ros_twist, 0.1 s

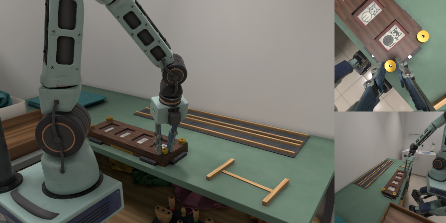R 341 -47 69, 15 27 -95, 88 -47 1, 26. Base. Camera -336 -601 512, 73 58 -35, 61 -79 -3

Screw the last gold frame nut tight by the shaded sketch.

twist: {linear: {x: 0.000, y: 0.000, z: 0.000}, angular: {x: 0.00, y: 0.00, z: 0.00}}
gripper: {position: 0.044}
cmd_vel: {linear: {x: 0.000, y: 0.000}, angular: {z: 0.00}}
